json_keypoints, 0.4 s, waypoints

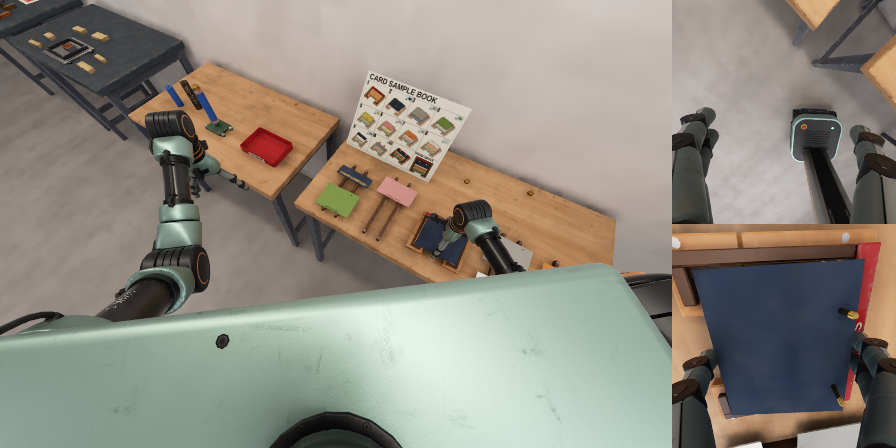R 380 -434 895, 8 -11 -99, 77 -63 14, 126, tips 0 -73 145, 12 71 146, -12 71 146. L 566 306 1071, 0 0 -100, 0 -100 0, 126, tips 0 75 145, 12 -74 147, -12 -74 147. Base. Camera 116 -8 1660, 44 -5 -90, -12 -99 0
{"right": {"points": [370.0, -420.0, 1014.0, 324.1, -388.0, 885.1, 436.2, -479.4, 905.3], "thumb": [0.0, -73.0, 145.1], "index": [11.5, 70.6, 146.1], "middle": [-11.5, 70.8, 146.3]}, "left": {"points": [566.1, 306.0, 1191.3, 565.8, 233.0, 1071.3, 565.9, 379.1, 1071.3], "thumb": [0.0, 75.1, 145.4], "index": [11.5, -74.1, 146.5], "middle": [-11.5, -74.1, 146.5]}, "base": [0.0, 0.0, 0.000]}

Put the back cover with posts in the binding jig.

{"right": {"points": [365.9, -417.8, 1012.0, 320.4, -385.5, 883.1, 432.4, -477.0, 903.4], "thumb": [0.0, -74.0, 145.1], "index": [11.5, 71.7, 146.1], "middle": [-11.5, 72.0, 146.3]}, "left": {"points": [565.7, 306.1, 1191.4, 565.6, 233.1, 1071.4, 565.6, 379.2, 1071.5]}, "base": [0.2, -0.4, 0.000]}
